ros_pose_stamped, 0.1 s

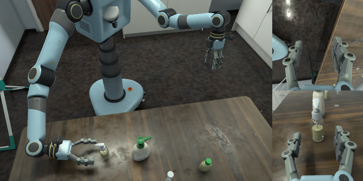R 478 -609 799, 77 60 -20, 61 -79 0, 72. L 690 80 903, 16 -17 -97, 79 -57 23, 66. Camera 835 -766 1571, -40 52 -75, 81 59 -2
right_pose: {position: {x: 0.4782, y: -0.6090, z: 0.7993}, orientation: {x: -0.731, y: -0.252, z: -0.600, w: 0.204}}
right_gripper: {position: 0.0719}
left_pose: {position: {x: 0.6895, y: 0.0797, z: 0.9031}, orientation: {x: 0.885, y: 0.450, z: 0.034, w: 0.111}}
left_gripper: {position: 0.0661}

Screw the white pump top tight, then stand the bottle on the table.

right_pose: {position: {x: 0.4513, y: -0.6296, z: 0.8117}, orientation: {x: -0.730, y: -0.253, z: -0.601, w: 0.205}}
left_pose: {position: {x: 0.6895, y: 0.0799, z: 0.9032}, orientation: {x: 0.885, y: 0.450, z: 0.034, w: 0.111}}
